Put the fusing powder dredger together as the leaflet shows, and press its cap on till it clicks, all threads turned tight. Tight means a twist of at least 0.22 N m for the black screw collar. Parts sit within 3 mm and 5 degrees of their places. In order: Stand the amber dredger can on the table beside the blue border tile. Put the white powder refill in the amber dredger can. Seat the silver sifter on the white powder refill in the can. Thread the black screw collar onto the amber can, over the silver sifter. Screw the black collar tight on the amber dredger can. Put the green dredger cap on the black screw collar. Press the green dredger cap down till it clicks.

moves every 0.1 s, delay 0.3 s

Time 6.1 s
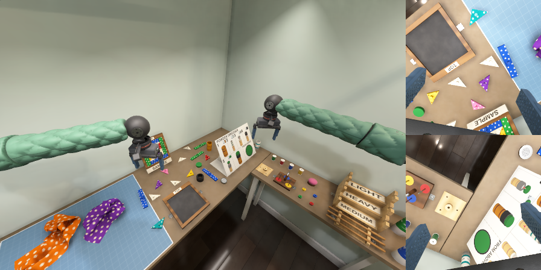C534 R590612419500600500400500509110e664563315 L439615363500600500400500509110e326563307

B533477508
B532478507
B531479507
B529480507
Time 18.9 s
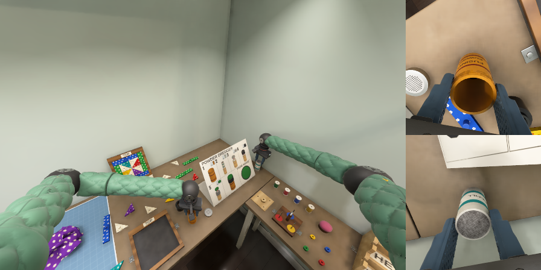C534 R609686444500600500439500580039e643595326 L485690348500600500400500509047e363608333

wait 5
R499497498
hold
hold
R500498499
hold
L500500499500500500517
hold
hold
hold
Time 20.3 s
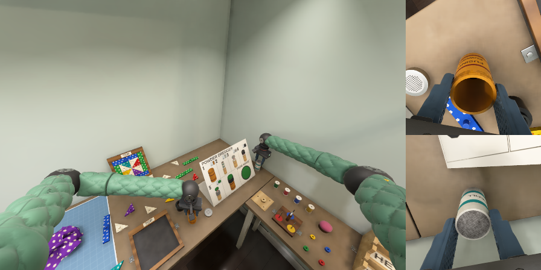C534 R609686444500600500439500580039e643595326 L485690348500600500400500509047e363608333

L499498499
hold
hold
hold
hold
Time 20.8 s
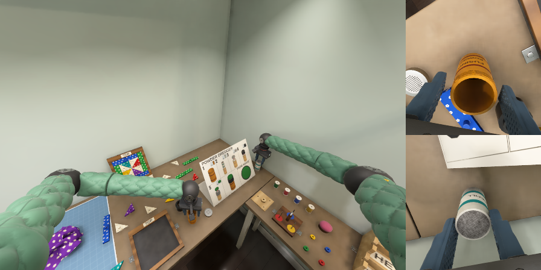C534 R609686444500600500439500579039e643595326 L485691348500600500400500509064e363608333

hold
L500500499
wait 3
R498489498 L500490499500500500503
R497479497 L498479499500500500506
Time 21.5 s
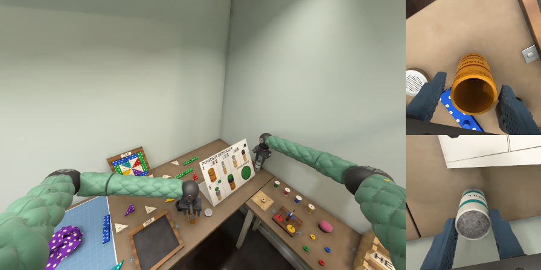C534 R609686444500600500439500580039e643595326 L485691348500600500400500509064e363608333

R496464496 L490467498e490482501
R494454494500499500500 L479460496e480475496
R490447492 L465463494e468473486
R485449488 L454470492e460474476
R477454482500499500500 L448473491e457472470
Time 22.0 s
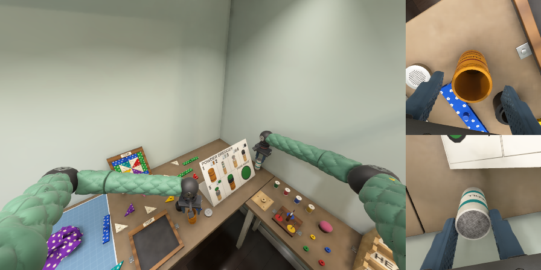C534 R608679443500600500439500579039e646592324 L484683348500600500400500509070e361605333

R468463476 L448473492e457471466
R462478471499498500500 L449474492500500500500e460471464
R458490468 L449475492e462471461
R456499465499498501500 L448478492e463471457
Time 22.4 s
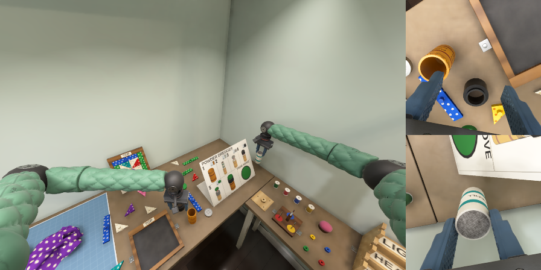C534 R602658438500600501438500579039e652583322 L467670345500600500400500509070e345593323

R456500465 L448482492
R457501466500498500500 L450494491
R457502466e492507506 L454504492
R457502466500499500500e491506507 L465509494
